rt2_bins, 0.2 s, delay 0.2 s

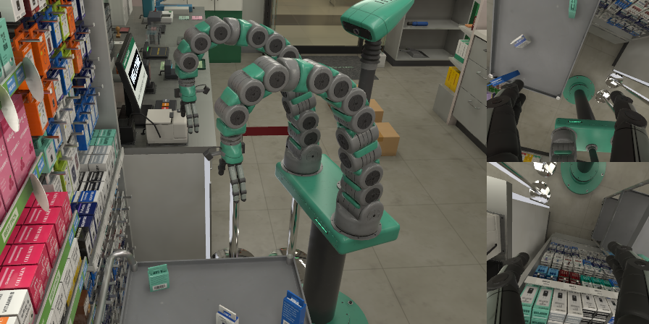R 559 -214 1161, 0 0 -100, 0 100 0, 120, tips 0 -69 146, 12 68 147, -12 68 147. L 556 227 1161, 0 0 -100, 3 -100 0, 126, tips 0 75 145, 12 -74 147, -12 -74 147. Camera 974 1316 1953, -33 -79 -52, -93 37 3

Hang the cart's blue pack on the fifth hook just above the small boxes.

0 128 128 128 128 128 128 70 128 130 129 128 122 129 128 122 129 115 163 127 128 128 147 0 128 128 128 128 128 128 128 128 128
